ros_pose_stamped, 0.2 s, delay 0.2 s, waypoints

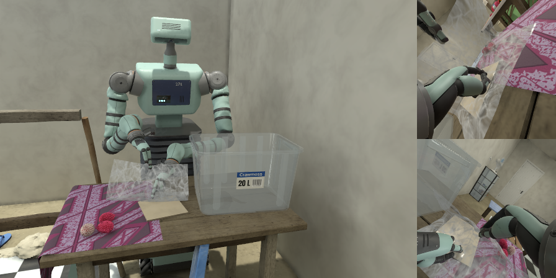R 503 -138 746, 23 23 -95, 96 10 26, 0, tips 11 36 105, 14 45 106, 5 38 53. L 479 -94 610, 27 -11 -96, -81 51 -29, 0, tips 28 -66 79, 24 -93 102, 5 -34 53. Camera 1529 -192 1109, -93 26 -24, 26 97 2
right_pose: {position: {x: 0.5029, y: -0.1375, z: 0.7461}, orientation: {x: 0.652, y: 0.740, z: 0.164, w: 0.012}}
right_gripper: {position: 0.0000}
right_thumb: {thumb_x: 0.0111, thumb_y: 0.0361, thumb_z: 0.1053}
right_index: {index_x: 0.0138, index_y: 0.0448, index_z: 0.1059}
right_middle: {middle_x: 0.0054, middle_y: 0.0377, middle_z: 0.0529}
left_pose: {position: {x: 0.4795, y: -0.0944, z: 0.6103}, orientation: {x: -0.483, y: 0.863, z: -0.116, w: 0.091}}
left_gripper: {position: 0.0000}
left_thumb: {thumb_x: 0.0277, thumb_y: -0.0658, thumb_z: 0.0795}
left_index: {index_x: 0.0244, index_y: -0.0927, index_z: 0.1021}
left_middle: {middle_x: 0.0049, middle_y: -0.0338, middle_z: 0.0535}

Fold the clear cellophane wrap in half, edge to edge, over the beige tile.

right_pose: {position: {x: 0.5394, y: -0.1352, z: 0.7501}, orientation: {x: 0.648, y: 0.753, z: 0.073, w: -0.091}}
right_gripper: {position: 0.0004}
right_thumb: {thumb_x: 0.0142, thumb_y: 0.0508, thumb_z: 0.0998}
right_index: {index_x: 0.0168, index_y: 0.0294, index_z: 0.0998}
right_middle: {middle_x: 0.0054, middle_y: 0.0377, middle_z: 0.0528}
left_pose: {position: {x: 0.4804, y: -0.0947, z: 0.6060}, orientation: {x: -0.482, y: 0.863, z: -0.117, w: 0.092}}
left_thumb: {thumb_x: 0.0277, thumb_y: -0.0657, thumb_z: 0.0794}
left_index: {index_x: 0.0245, index_y: -0.0926, index_z: 0.1021}
left_middle: {middle_x: 0.0049, middle_y: -0.0338, middle_z: 0.0534}
